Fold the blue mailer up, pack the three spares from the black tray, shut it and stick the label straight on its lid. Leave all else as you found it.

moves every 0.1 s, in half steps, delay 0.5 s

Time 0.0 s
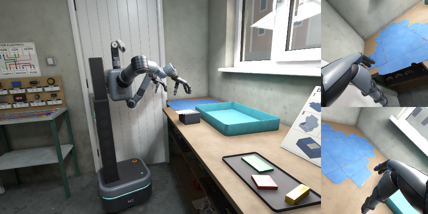C514 R537560595500600501591500541096t517487622i529606624m506607625r482607621e469501507 L496568691499600500409499458096t517513622i529394623m506393625r482393621e422590675

hold
R500494500 L500496500
R500484500e500484500 L500484500e500484500
R500470500e500466500 L500470500e497468499
R500456500e500456500 L498456501e500458500
R498446501e500458500 L498446501e509454501
R498448501e499458498 L500446500e509454501
R500456500e500458500 L502456499e503456501
R500462500e500458500 L500462500e498460501
R500460500e500460500 L500462500e497460499
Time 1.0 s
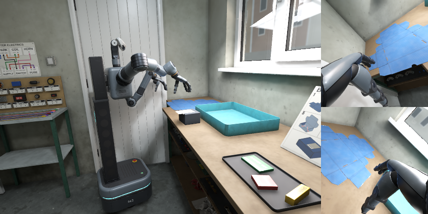C514 R538552595500600501591500541096t517487622i529606624m506607625r482607621e469495507 L496560691499600500409499458096t517513622i529394623m506393625r482393621e422585675

R500460500e500460500 L500460500e497460499
R500456500e500458500 L500456500e500458500
R500458500e500458500 L500458500e500458500
R500464500e500458500 L500462500e496460499
R500472500e501458502 L500474500e489466498
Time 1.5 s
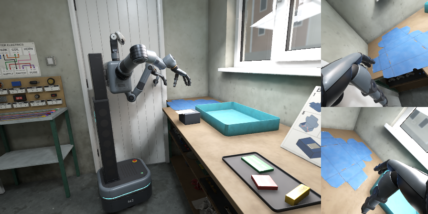C514 R537541595500600501591500541096t517487622i529606624m506607625r482607621e469484507 L496550691499600500409499458096t517513622i529394623m506393625r482393621e423573675

Re501476502 L498488501e489482500
hold
hold
hold
hold
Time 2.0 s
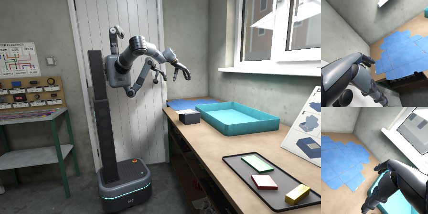C514 R537531595500600501591500541096t517487622i529606623m506607625r482607621e469473507 L497539691499600500409499458096t517513622i529394623m506393625r482393621e422562675

L500498500
R501498497
R505498490500504500500
R509500478499508498500
R513502466499510498500
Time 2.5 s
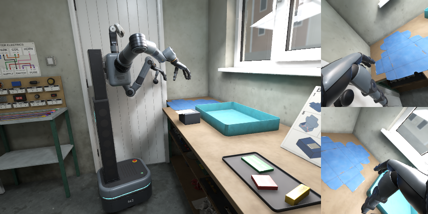C514 R538531595500600501591500541096t517487622i529606623m506607625r482607621e469472507 L496539691499600500409499458096t517513622i529394623m506393625r482393621e422562675

R515504459499514498500e487534481
R516506456499516498500e489546481
R514512457500516500500e491556482
R512520462501516502500e495566485
R506526476501514504500e504572494
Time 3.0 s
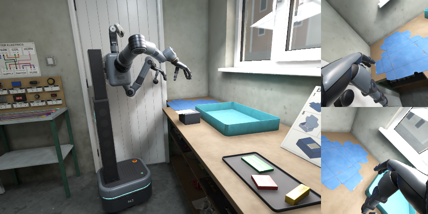C514 R540531590501600501594499535096t517487622i529606623m506607625r482607621e467475505 L496539691499600500409499458096t517513622i529394623m506393625r482393621e422562675

R502534493503512508500e513582500 Le501500502
R496538512503508508500e518586508
R491540533501502508500e532586523
R484536555501496508500e540584535
R479532571501492508500e545578543
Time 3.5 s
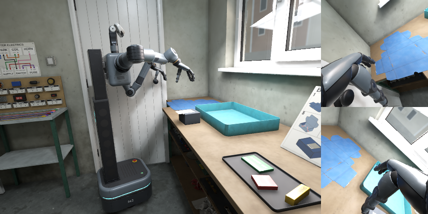C514 R542536581499600502598501522096t517487622i529606623m506607625r482607621e465491500 L496539691499600500409499458096t517513622i529394623m506393625r482393621e422562675

R475526583500488506500e549570553
R470518587498484505500e551558558
R467510586497484503500e549546561
R465504580496484501500e544536558
R466500572496484499500e539528554
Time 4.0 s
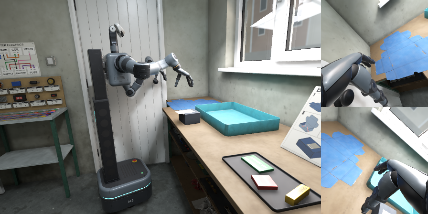C514 R538546594491600503597508523096t517487622i529606623m506607625r482607621e474513507 L496539691499600500409499458096t517513622i529394623m506393625r482393621e422561676

R472498559497486499500
R478498544497488499500
R485498529497492499500
R492498513
hold
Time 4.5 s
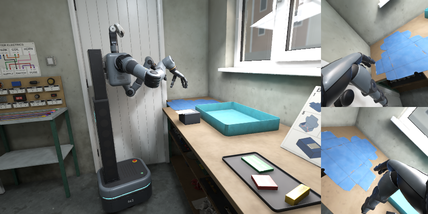C514 R530548616490599497592511537096t517487622i529606623m506607625r482607621e487525523 L496539691499600500409499458096t517513622i529394623m506393625r482393621e422561676

hold
hold
B500500497
B500500491
B500500484
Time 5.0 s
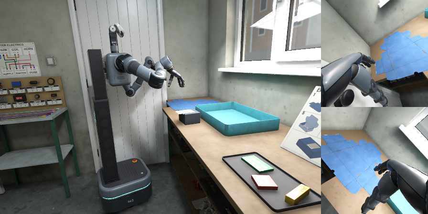C514 R527548621491599495591511541096t517487622i529606623m506607625r482607621e491526528 L496539691499600500409499458096t517513622i529394623m506393625r482393621e422561676

B500500476
R501500496 B500500470
L501500497 B500500465
B500500460
B500500454
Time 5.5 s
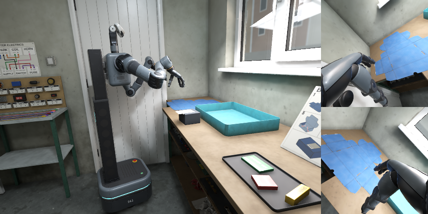C514 R527548617490599496592511538096t517487622i529606623m506607625r482607621e489526526 L499539688499600500408499461096t517513622i529394623m506393625r482393621e423561675

B500500448
L499498498 B500500443
R499500498 B500500439
B500500435
B500500430
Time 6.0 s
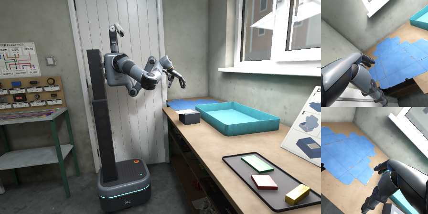C514 R527548597490599497596511524096t517487622i529606623m506607625r482607621e476526514 L509539672499600500403499475096t517513622i529394623m506393625r482393621e432561671

B500500425
L499500498 B500500423
B500500419
R497500499 B500500418
B500500415
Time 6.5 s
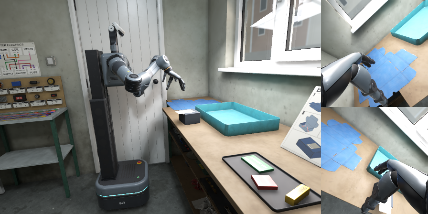C514 R521548570489599499599511503096t517487622i529606623m506607625r482607621e452526498 L520539647499600500400499496096t517513622i529394623m506393625r482393621e445561661

B500500414
R500498500 B500500414
B500500413
B500500413
B500500413
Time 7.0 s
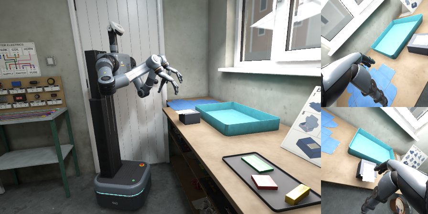C514 R501548532490599503595511471096t517487622i529606623m506607625r482607621e416526487 L525539605499600500404499529096t517513622i529394623m506393625r482393621e458561645

B500500414
B500500416
B500500419
B500500422
B500500424
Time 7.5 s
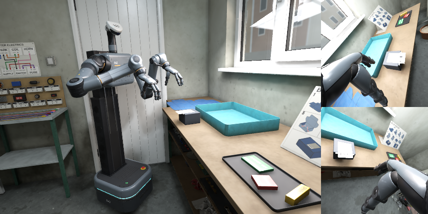C514 R474548505491599506583511445096t517487622i529606623m506607625r482607621e376526487 L518539568499600501417499555096t517513622i529394623m506393625r482393621e466561624

B500500427
B500500431
B500500436
B500500440
B500500446
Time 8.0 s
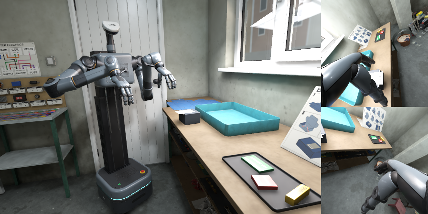C514 R437548486494599508561511421096t517487622i529606623m506607625r482607621e341526499 L498539531500600501439499579096t517513622i529394623m506393625r482393621e467561603

B500500452
R503500501 B500500458
L503500501 B500500462
B500500468
B500500475
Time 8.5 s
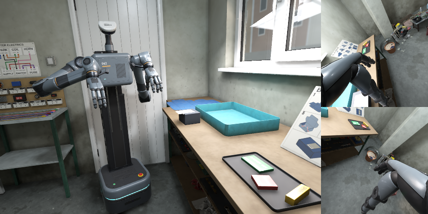C514 R407548480496599510541511410096t517487622i529606623m506607625r482607621e316526515 L478539511500600501458499591096t517513622i529394623m506393625r482393621e463561587

L501500502 B500500481
B500500487
R503500501 L503500501
B505500499
B518500501
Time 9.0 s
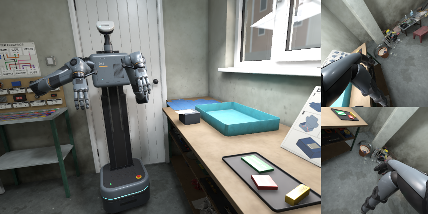C514 R392548480497599510530511405096t517487622i529606623m506607625r482607621e305526527 L465539502500600501469499595096t517513622i529394623m506393625r482393621e459561578

B534500501
B546500501
R503506486 B554500501
B557500501
B554500501
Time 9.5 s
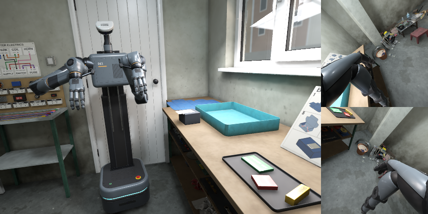C514 R390547479497600509528510405096t517487622i529606623m506607625r482607621e304526526 L464538499500600500471500596096t517513622i529394623m506393625r482393621e459562574

B547500501
B534500500
B520500500
B506500502
B500500506
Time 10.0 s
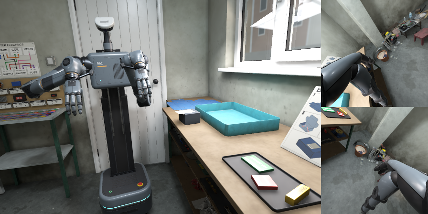C514 R399548450497599510529511405096t517487622i529606623m506607625r482607621e312526499 L473539471500600501471499596096t517513622i529394623m506393625r482393621e467561548

B499500513
B499500522
R504504494 B500500531
L504502499 B500500538
B500500543
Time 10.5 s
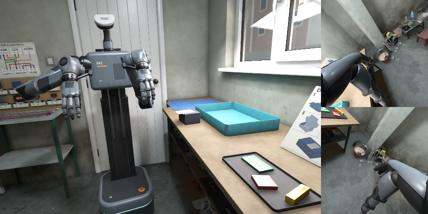C514 R403548441497599510529511405096t517487622i529606623m506607625r482607621e315526489 L476539463500600501470499595096t517513622i529394623m506393625r482393621e470561539

R501498504 B500500548
B500500554
L502500499 B500500561
B500500566
B500500570
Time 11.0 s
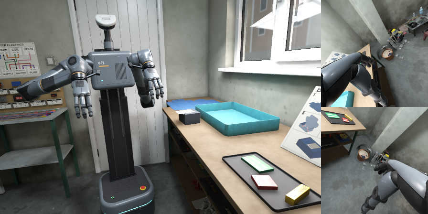C514 R418548441496599510540511409096t517487622i529606623m506607625r482607621e326526479 L489539471500600501459499591096t517513622i529394623m506393625r482393621e474562546

B500500574
R501498502 B500500578
L501500502 B500500581
B500500584
R501500502 B500500585
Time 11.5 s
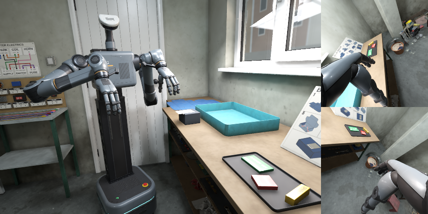C514 R451548448493599508562511422096t517487622i529606623m506607625r482607621e349526462 L512539495500600501437499578096t517513622i529394623m506393625r482393621e478562562

B500500586
B500500586
B500500586
B500500585
B500500582
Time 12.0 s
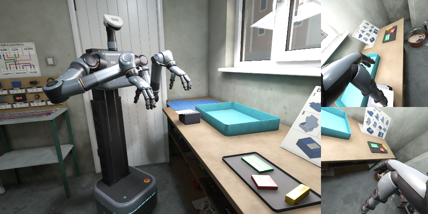C514 R486548467491599506583511445096t517487622i529606623m506607625r482607621e384526450 L530539530499600501417499555096t517513622i529394623m506393625r482393621e478562583

B500500581
B500500578
B500500574
B500500570
B500500565
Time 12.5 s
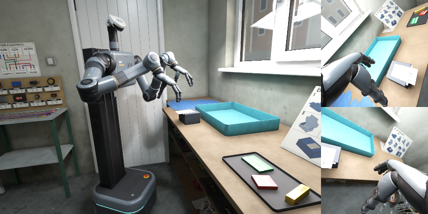C514 R513548493490599503595511470096t517487622i529606623m506607625r482607621e424526448 L537539566499600500405499530096t517513622i529394623m506393625r482393621e471562604

B500500560
R499500498 B500500554
L499500498 B500500548
B500500541
B500500535
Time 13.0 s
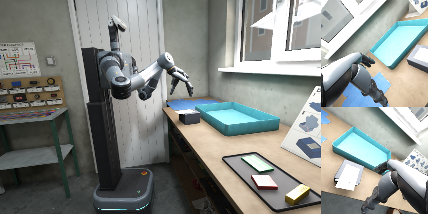C514 R530548524489599500599511496096t517487622i529606623m506607625r482607621e456526457 L534539600499600500400499503096t517513622i529394623m506393625r482393621e460562619

R499500498 B500500528
L499498498 B500500521
B500500513
R499500496 L501500497 B500500506
hold
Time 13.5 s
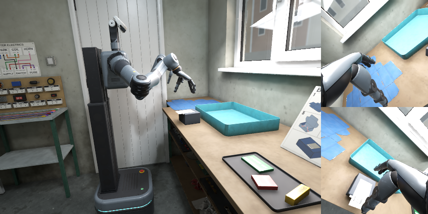C514 R536548545490599498599511514096t517487622i529606623m506607625r482607621e475526466 L527539621499600500401499486096t517513622i529394623m506393625r482393621e451562627

hold
hold
hold
hold
Lm500513500r500505501
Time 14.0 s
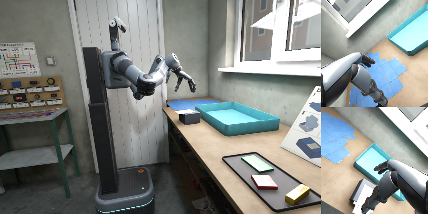C514 R537548550490599498598511518096t517487622i529606623m506607625r482607621e479526469 L525539626499600500402499481096t517513622i529394623m506393625r482393621e448562629

Lm500539491r502527499
Li500501500m500557469r505559479
Lm500548455r504560453
Lm500525460r502538448
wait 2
Lm500501498r500500496
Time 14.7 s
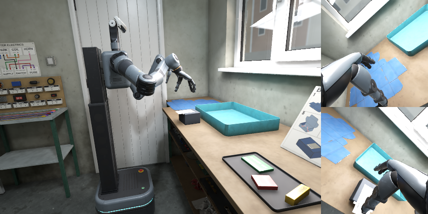C514 R537548550490599498598511518096t517487622i529606623m506607625r482607621e479526469 L525539626499600500402499481084t517513622i529394624m506431616r485422619e448562629

hold
Rm500487500r500495501
Rm500461491r502473499
Ri500499500m500443469r505441478
Rm500452455r504440453
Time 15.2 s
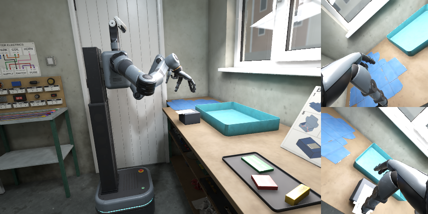C514 R537548550490599498598511518096t517487622i529606623m506607625r482607621e479526469 L525539626499600500402499482071t517513622i529395624m506456576r487460567e448562629

Rm500475460r502463448
hold
Rr500499490
Rm500499498r500500496
R508508516r500500498 L504508518500498500500e497502520
R528528554 L516528558501494502500e487502571
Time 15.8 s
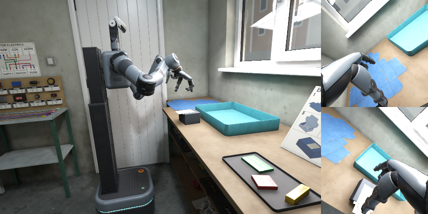C514 R537548550490599498598511518072t517487622i529605624m506547589r487543590e479526469 L525539626499600500402499482071t517513622i529395624m506456575r487460567e448562629

R546546586 L529546594499490503500e477496608
R553554600 L535552611497490503500e475494592
R554556602500502500500 L534550613497490503500e480494556
R551554596 L531548606499490503500
R551554594 L533548603501488502500
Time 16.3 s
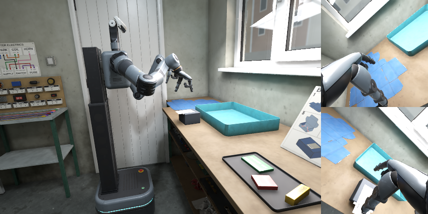C514 R539549552490599498598511518071t517487622i529605624m506544575r487540567e483528473 L525540628499600500402499480071t517513622i529395624m506456575r487460567e447562636

R551552594503502497500 L533550605501488502500
R552554598 L535550609501490502500
R552554598501502497500 L533552611501490502500
R551554596 L533550609501488502500
R552552598 L532548607500488500500
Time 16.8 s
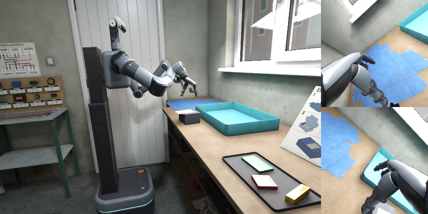C514 R554565581488599497598512517071t517487622i529605624m506544575r487540567e496533497 L535555660495600498405495470071t517513622i529395623m506456575r487460567e443560651

R544544580 L534550607500490500500
R524524542 L535550609501490502500
R507508513 L533550609501488502500
L534548607501488502500
L528540590503492501500
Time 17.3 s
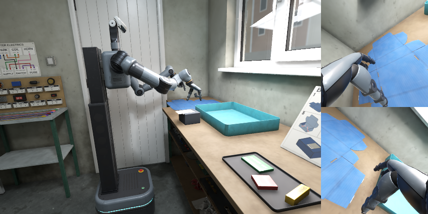C514 R566578604489599497598512516071t517487622i529605624m506544575r487540567e502532526 L543567686493600497408492461071t517513622i529395623m506456575r487460567e446555660

L514522552502496499500
hold
hold
hold
L499500498
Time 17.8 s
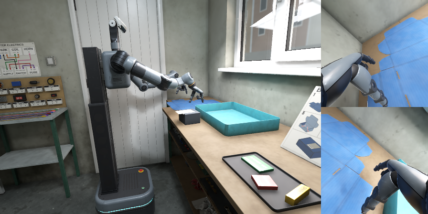C514 R570583613490599498598511516071t517487622i529605624m506544575r487540567e501531533 L552580714490599494413489452071t517513622i529395623m506456575r487460567e457544668

L500504500
R494520502 L495522498
R484544504e492512501 L489544493
R482552502 L487552492
R485548501 L489546493
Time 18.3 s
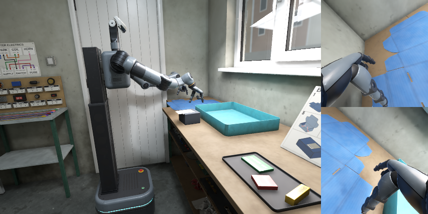C514 R570583613490599498598510516071t517487622i529605624m506544575r487540567e501531532 L553582718491599495413490452071t517513622i529395623m506456575r487460567e457543668

R489540500 L492540496
R494530500 L495530498
R497518499 L497518499
hold
R499500498500502500500
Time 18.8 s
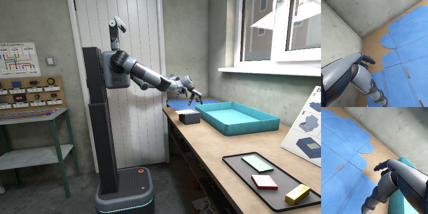C514 R567593613490599498598511516071t517487622i529605624m506544575r487540567e499534533 L550592717491599495413489451071t517513622i529395623m506456575r487460567e455547666

hold
hold
hold
R500500500 L499500498
R500502500 L499502498
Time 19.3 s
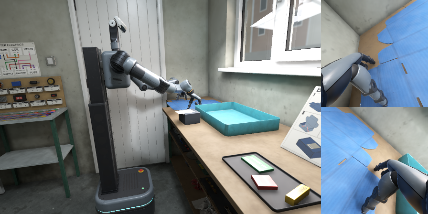C514 R567597613490599498598510516071t517487622i529605623m506544575r487540567e498535533 L550596717491599495413490451071t517513622i529395623m506456575r487460567e454547666

R500506500 L500506500
R500508500 L500508500
R500508500
Ri500498500 L500504500
Ri500497501 L501504502
Ri499496501
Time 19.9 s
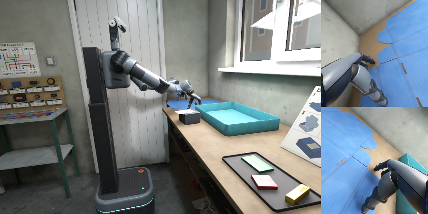C514 R567597613490599498598510516071t517487622i529605623m506544575r487540567e498535534 L550597717491599495413490451071t517513622i529395623m506456575r487460567e454547665

Ri499494502
Ri499493502
Ri499492502
R498508501i499491502
Ri499490503 Li500502500
Ri499489503 Li500503501
Ri499489503 Li499504501
Ri499489502 Li499506502
Li499507502
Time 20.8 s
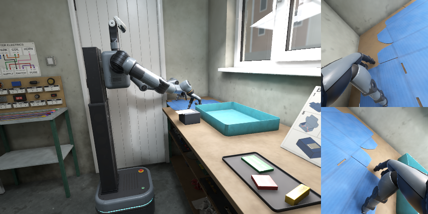C514 R567597613491600499598509515070t517487622i529603624m506544575r487540567e498536534 L550597717492600495413490452071t517513622i529395623m506456575r487460567e454548665

Li499508502
Li499508502
Li499508502
Li499508502
Ri499492502 Li499508502
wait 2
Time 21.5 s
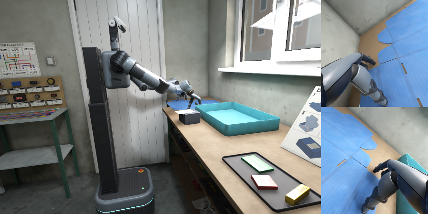C514 R567597613492600499598508515068t517487622i528598625m506544575r487540567e498536534 L550597717492600495413491451068t517513622i528400625m506456575r487460567e454548665

R486508497i499492501 L495508485
R474508492i499493501 L488510472
R464508483 L477510466
R459508474i499495501 L469510467i500504501
R452508468i499496501e493518450 L458508466
R447508464 L449508463i500504500
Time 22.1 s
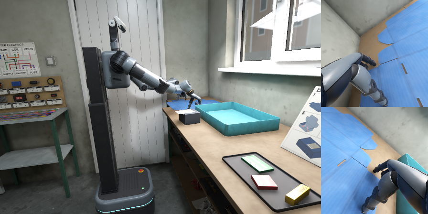C514 R567597613492600499598509515067t517487622i528598626m506544575r487540567e498536533 L550597717492600495413491451066t517513622i528404626m506456575r487460567e453548665

R438510458 L440508458i500504500
R433508456i500496500 L438508456i500503500
R431508455498502505500 L434508453i500504501
R429510455i500497500 L433506454i499505502
R431510455e474512446 L435506455
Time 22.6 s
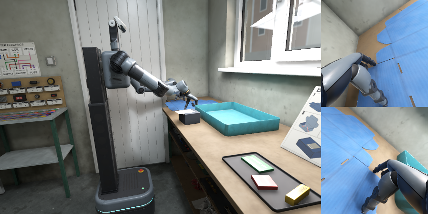C514 R555597607492600499598508516067t517487622i528597626m506544575r487540567e495541521 L541597708493600496413492451067t517513622i528402626m506456575r487460567e442557661

R431510457i499495501 L436506457i499506501
R436508457 L440506458497500503500
R440508462i499493502 L444506463i500503500
R448510468i499492502 L452506468i500502500
R459510474 L461506474
